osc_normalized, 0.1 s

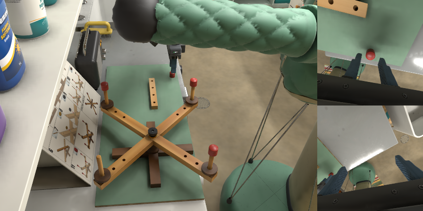R 733 -334 270, 0 0 -100, 0 -100 0, 110. L 589 -32 58, 0 0 -100, 31 -95 0, 39. Camera 399 1017 769, 17 -73 -66, -97 -24 1

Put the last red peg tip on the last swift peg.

[0.000, 0.000, 0.000, 0.000, 0.000, 0.000, -1.00, -0.003, 0.001, -0.026, 0.000, 0.000, 0.000, 0.30]
